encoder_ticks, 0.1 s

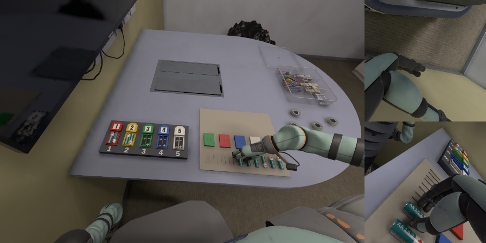R joints -22 86 -8 121 -78 40 97, 276 -340 775, 1 5 -100, 35 94 6, 19, tips 13 23 105, 18 55 106, 4 56 105. L joints 25 1 -1 11 11 -89 1, 109 304 469, -79 60 -5, 8 19 98, 81, tips 13 10 103, 18 -89 104, 3 -90 105. Torso joints 214. Base. Head -17 46. Camera 150 -25 1326, 54 -20 -81, -29 -96 5
1799,3027,1953,3427,1162,2508,3156,19,13,23,105,18,55,106,4,56,105,2327,2058,2037,2171,2169,1038,2061,81,13,10,103,18,-89,104,3,-90,105,214,0,0,2048,1853,2569

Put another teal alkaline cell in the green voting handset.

1813,3017,1935,3420,1152,2507,3155,19,13,23,105,18,55,105,4,56,105,2327,2058,2037,2171,2169,1038,2061,81,13,10,103,18,-89,104,3,-90,105,214,0,0,2048,1853,2569
